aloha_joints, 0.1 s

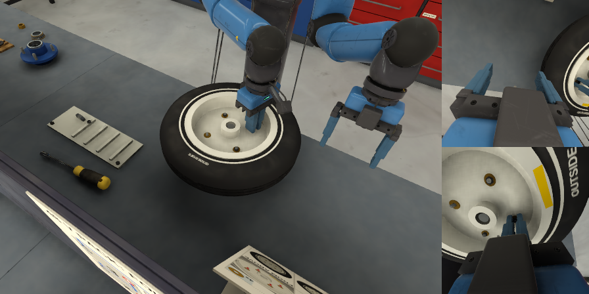R joints -52 27 72 0 -99 160, 398 195 112, 0 0 -100, -95 31 0, 9. L joints 36 3 118 9 -110 -32, 415 421 183, 25 0 -97, 0 -100 0, 94. Torso joints 822. Base. Camera 881 382 638, -55 -32 -77, -53 85 3
[0.631, 0.054, 2.065, 0.153, -1.911, -0.562, 1.00, -0.912, 0.478, 1.252, 0.002, -1.730, 2.796, 0.10, 0.822, 0.000, 0.000, 0.000]

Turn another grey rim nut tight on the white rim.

[0.631, 0.053, 2.065, 0.154, -1.911, -0.562, 1.00, -0.912, 0.480, 1.254, 0.002, -1.734, 2.796, 0.26, 0.823, 0.000, 0.000, 0.000]
